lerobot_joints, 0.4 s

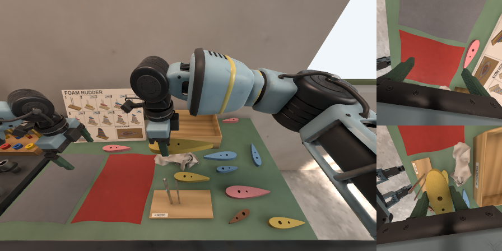R joints 117 2 -84 91 98 -96 -1, 403 69 276, -1 0 -100, 100 2 -1, 47. L joints 126 72 -110 110 -86 84 -54, 434 402 195, 1 -1 -100, 100 0 1, 110. Torso joints 463. Base. Head 0 43. Camera 160 0 586, 73 0 -68, 0 -100 0
{"right_j1.pos": 117.0, "right_j2.pos": 2.4, "right_j3.pos": -84.5, "right_j4.pos": 91.5, "right_j5.pos": 98.3, "right_j6.pos": -95.8, "right_j7.pos": -1.1, "right_grip.pos": 43, "left_j1.pos": 126.1, "left_j2.pos": 72.3, "left_j3.pos": -109.9, "left_j4.pos": 109.7, "left_j5.pos": -86.4, "left_j6.pos": 84.2, "left_j7.pos": -53.5, "left_grip.pos": 100, "t1.pos": 463.5, "forward.pos": 0.0, "left.pos": 0.0, "turn_left.pos": 0.0, "pan.pos": -0.1, "tilt.pos": 43.1}

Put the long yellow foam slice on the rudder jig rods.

{"right_j1.pos": 116.9, "right_j2.pos": 2.5, "right_j3.pos": -84.4, "right_j4.pos": 93.1, "right_j5.pos": 98.3, "right_j6.pos": -95.6, "right_j7.pos": 0.6, "right_grip.pos": 42, "left_j1.pos": 126.1, "left_j2.pos": 72.3, "left_j3.pos": -109.9, "left_j4.pos": 109.7, "left_j5.pos": -86.4, "left_j6.pos": 84.2, "left_j7.pos": -53.5, "left_grip.pos": 100, "t1.pos": 463.5, "forward.pos": 0.2, "left.pos": 0.0, "turn_left.pos": 0.0, "pan.pos": -0.1, "tilt.pos": 42.9}
